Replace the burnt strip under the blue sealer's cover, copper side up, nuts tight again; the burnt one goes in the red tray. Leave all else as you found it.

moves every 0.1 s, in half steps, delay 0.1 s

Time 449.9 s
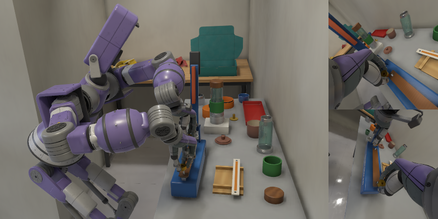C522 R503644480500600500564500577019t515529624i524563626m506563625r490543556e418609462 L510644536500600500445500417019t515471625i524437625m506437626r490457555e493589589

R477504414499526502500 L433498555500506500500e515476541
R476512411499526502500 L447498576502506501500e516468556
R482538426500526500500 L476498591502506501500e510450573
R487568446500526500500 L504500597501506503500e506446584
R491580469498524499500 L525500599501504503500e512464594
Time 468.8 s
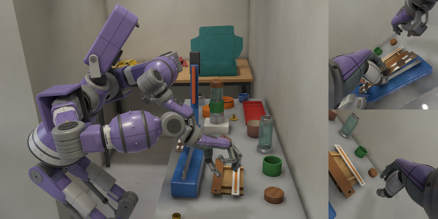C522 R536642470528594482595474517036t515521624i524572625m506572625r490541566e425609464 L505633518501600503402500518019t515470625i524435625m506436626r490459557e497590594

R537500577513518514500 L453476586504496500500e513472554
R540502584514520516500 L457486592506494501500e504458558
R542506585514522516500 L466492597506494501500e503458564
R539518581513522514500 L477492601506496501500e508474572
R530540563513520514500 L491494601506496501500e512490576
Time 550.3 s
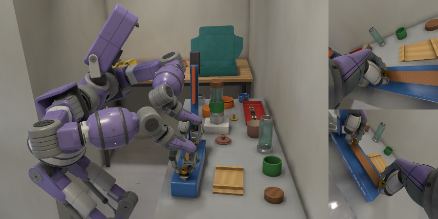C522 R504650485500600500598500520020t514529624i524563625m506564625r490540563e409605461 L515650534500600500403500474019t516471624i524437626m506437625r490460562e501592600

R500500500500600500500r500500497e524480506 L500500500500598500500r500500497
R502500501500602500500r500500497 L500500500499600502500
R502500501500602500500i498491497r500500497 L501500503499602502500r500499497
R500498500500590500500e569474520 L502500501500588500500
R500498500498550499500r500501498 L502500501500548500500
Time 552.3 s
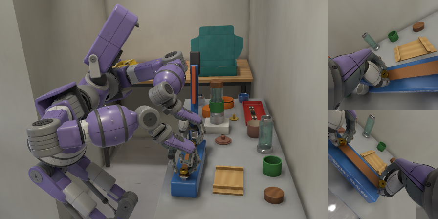C522 R504650486500600500599500516029t515524625i524567626m506568625r490541559e409604461 L515650534500600500403500477028t516475624i524432626m507432625r490459559e503593605

R500502500500404500500r500500505 L500500500500406500500i499500499r500501505
R500500500500400500500 L500500500502402501500e465522428
R502500501503426499500r500500502 L498500499502430501500r500500502
R502500501503468499500e523512503 L501498498501472498500e488506480
hold
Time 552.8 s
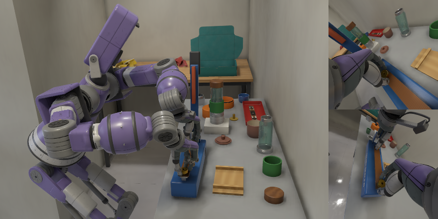C522 R505650485500600501560499580028t515525625i524568626m506568625r490540565e419606463 L515650534499600500445500416028t516474625i523432625m507432625r490460565e495596587

L500500500
Rt500503500i499497500m500499500 L500500500500500500500t499499500m500502500
R500500500500502500500t500506500i499493500m500495500 L500502500500502500500t499495500i500504501m500506500
R500500500500504500500t500506500 L500502500500504500500
R500500500498508499500t500501500i500493500m500495500 L500500500500508500500t500497500i500505500m500506500
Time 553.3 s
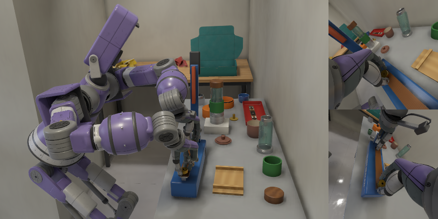C522 R504650485500600501560499580023t515527625i524564626m506565625r490540566e420607463 L515650534500600500445500416024t515473625i523433626m507435626r490460566e494596586

R500500500498512499500t500503499i500497499m500499500 L500500500500512500500t500500499i500507499m500500499
R500500500500520500500t501510497i499495498m500497498r500500499 L500500500500520500500t500496499i500503499m499503499
R498502499502530501500t501516496i499493498m500495498r500500497 L500500500500530500500t500490498i500504499m499505498r500500499e509484522
R500500500500554500500t502518495i499491497m499494497 L500500500500552500500t501486497i499505498m500506498r500500497e518488534
R500500500499578502500r500500497 L500500500500578500500t500488497
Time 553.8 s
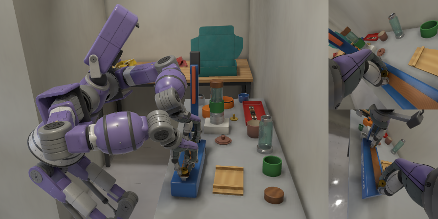C522 R504650485500600500576500565020t514529624i524563626m507563625r490540564e416607462 L515650534500600500429500430020t515472625i524436626m506437626r490460565e496594589

R500500500500590500500t503516496i498491497r500500497 L500500500499590502500r500500497
R500500500500592500500t504516496m500494498 L500500500499592502500t500488497i499506499m500506498r500500497e528482573
R500500500500592500500r500500497 L500500500500592500500t500486496i499507498m499507497
R500500500500596500500 L500500500500594500500t500485496i499508498m499508497r500500497
R502500501500602500500r500501497e539480507 L500500500499598502500t500486496i499507498m500507497r500499497
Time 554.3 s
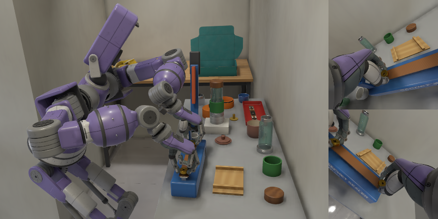C522 R504650485499600500599501488019t514530625i524563626m506564625r490540560e409605461 L515650534500600501400500506019t516471624i524436625m506437625r490460561e503591607

R502500501500606500500 L500500500499602502500t499488497m500506498
R500500500498596499500 L500500500499596502500t499490497i499505498r500499498
R500500500498558499500t505515496i498490497r499501499e546480515 L500500500498556499500t499489497m500506498r500499498
L500500500498520499500t500487496i499506498
Lt499489497i499505499m500505498r500499499
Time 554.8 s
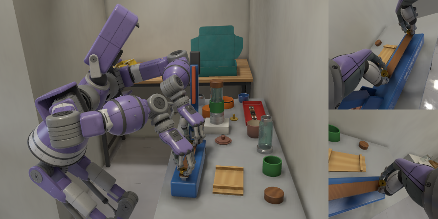C522 R504650486501600500565499424019t514529625i524562626m506563625r490541557e422600464 L515650534501600500429501571019t516471624i524436625m506437626r490458557e508596627

Rr500501499 Lr500499499
R502500501t502511497i498493498m500496498 Lt499493498i499504499m500504498
R502500501501496503500t501503499i500498499m500499499 L500500500500496500500t500498500i500501500m500501500
R500500500502488501500t500499500i500501500m500501500r500499501 L500500500500488500500t500501500i500499500m500499500r500501501
R500500500500474500500t500499500i500501500m500501500 L500500500502474501500t500501500
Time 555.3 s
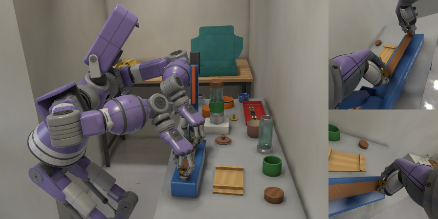C522 R504650485500600500567500426020t515528625i524563626m506564625r490543556e422599465 L515650534500600500428501569021t515472625i524436626m506436626r490457556e508596627

R500500500500456500500t500498500i500502500m500502500 L500500500502456501500t500501500i500498500m500498500
R500500500500428500500t500498500i500502500m500503500 L500500500500428500500t500502500i500498500m500498500e487478442
R500500500500406500500t500496500i500505500m500504500r500500502 L500500500500406500500t501502500i500497500m500497500
R499500497501402498500t500498499r500499505 L499500497501402498500i500499500m500497500r500500501
R499500497501406498500t500500499i499502499m500501500r500499506 L499500497501406498500t500501500i500499500r500501505e474498415
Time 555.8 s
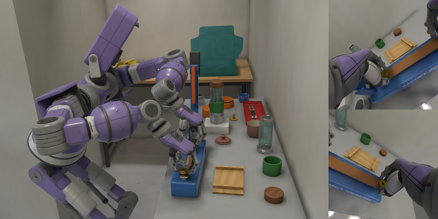C522 R504650486499600500598501478029t515524625i524568626m506568625r490541558e412603462 L515650535500600500401500515027t516475625i524432626m506433626r490458557e506593615

R501500498501410498500r500499506 L500500500500408500500r500501505e470496419
R500500500502408501500t500501500 L500500500500408500500t499500500r500501506e468502423
R500500500500404500500r500500503 L500500500503406499500r500501505
R500500500500398500500 L500502500502400501500e464520425
R502500501501420498500 L500500500500422500500r500500502
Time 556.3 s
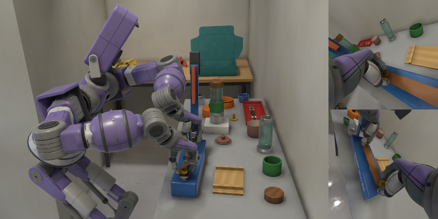C522 R504650485499600500580501560029t515525624i523568625m506568625r490540565e413606462 L515650534500600500425500434029t515475625i524432626m506431626r490460565e498594594

R501500503501456498500 L500498500501460498500e482504473
R499500502 L500500500
hold
L500500500500500500500
hold
hold
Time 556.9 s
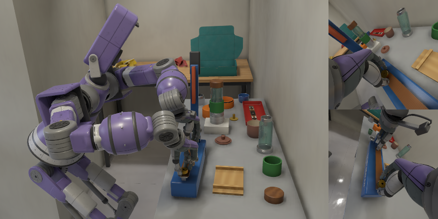C522 R504650486500600500560500580028t515525624i523568625m506568625r490540566e420607463 L515650534500600500446500416029t515475625i524432626m506431626r490460566e494596586

R500500500500502500500t500504500i500496500m500495500 L500500500500502500500t500494500i500506500m500506500
R500500500500506500500 L500502500500506500500
R500500500500510500500t500501500 L502502501500510500500t500494500i499506500m500506500
R500500500500514500500t500499500i500496500m500495500 L502500501500514500500t500498499i499502499m500502499
R500500500500522500500m501500500 L500500500500522500500t501492498i499504499m500503498
R500500500500536500500i500496500m500501500 L500500500500536500500t501486496i499507498m500505497r500500497
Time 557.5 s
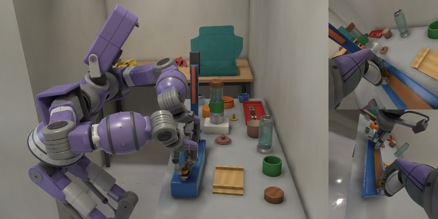C522 R504650486500600500565500576023t515526624i523564625m506564625r490540566e418607463 L515650534500600500440500420022t515473625i524436626m506436626r490460566e495595588

R498502499500560500500t501505499i500500499m500498499 L500500500500560500500t501483495i499508497m500507497
R498502499500580500500t501510498i499498499m500495498r500500498 L500500500500578500500r500500497
R500500500500588500500t501513497i499496499m500493498r500500497e467484499 L500500500499588502500i499508498r500500497
R500500500500592500500t501512497i499494498m500492497 L502500501499592502500t500485496
R500500500500594500500t501512497i499493498r500500497 L502500501499594502500r500500497
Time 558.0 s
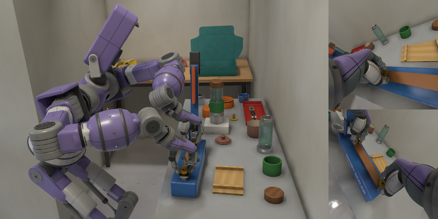C522 R504650486500600500596501527021t515528624i524564625m507564625r490540564e409606461 L515650534500600501406500466019t516471624i524437625m506437625r490460562e501592600

R500500500500598500500r500500497 L500500500500596500500
R500500500500600500500m499492497e545476510 L500500500500598500500t499485496r500499497
R500500500500604500500r500501497 L500500500499602502500
R501498498500592500500 L500500500497590501500
R500498500500550500500 L500500500497546501500r500499498
